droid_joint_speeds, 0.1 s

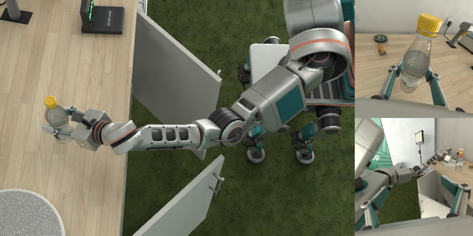R joints 77 35 -11 137 -90 73 -25, 416 -61 1149, -2 100 -7, 100 3 8, 144. L joints 101 38 -17 44 -132 83 -65, 922 515 1029, 81 -40 -43, -44 -90 0, 58. Torso joints 127. Camera 600 1116 2196, -2 -47 -88, -100 -2 3

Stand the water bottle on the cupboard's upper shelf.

[0.01, 0.00, 0.00, 0.01, 0.00, 0.00, 0.02, 0.00, -0.05, 0.19, 0.06, 0.49, -0.09, 0.30, 0.23, 0.63, -0.001]
